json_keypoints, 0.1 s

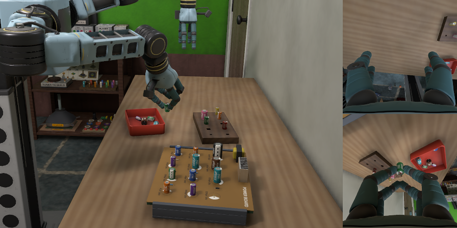R 442 -250 137, 26 45 -85, -87 49 -1, 8, tips 18 -11 130, 19 13 130, -19 5 128, -19 -4 128. L 543 177 232, 0 0 -100, 0 -100 0, 112, tips 19 66 131, 19 -66 131, -19 -66 131, -19 66 131. Base. Camera 359 -1288 480, 8 93 -35, 100 -8 2
{"right": {"points": [410.5, -304.5, 239.4, 453.9, -256.9, 137.2, 429.8, -243.5, 136.9], "thumb": [18.2, -11.0, 129.7], "index": [18.6, 12.7, 130.5], "middle": [-18.6, 4.7, 127.5], "ring": [-18.6, -4.5, 127.7]}, "left": {"points": [543.0, 176.8, 352.2, 542.7, 111.2, 232.1, 542.7, 242.9, 232.3], "thumb": [18.6, 66.1, 131.0], "index": [18.6, -66.1, 131.0], "middle": [-18.6, -66.1, 131.0], "ring": [-18.6, 66.1, 131.0]}, "base": [0.0, 0.0, 0.000]}

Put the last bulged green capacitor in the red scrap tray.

{"right": {"points": [381.2, -244.1, 233.1, 408.2, -182.9, 133.0, 388.9, -177.7, 133.0], "thumb": [18.1, 19.1, 110.7], "index": [18.6, -30.7, 94.0], "middle": [-18.6, -30.8, 96.0], "ring": [-18.6, 30.6, 96.6]}, "left": {"points": [543.0, 176.9, 352.2, 542.8, 111.1, 232.1, 542.7, 242.8, 232.2]}, "base": [0.0, -0.1, 0.000]}
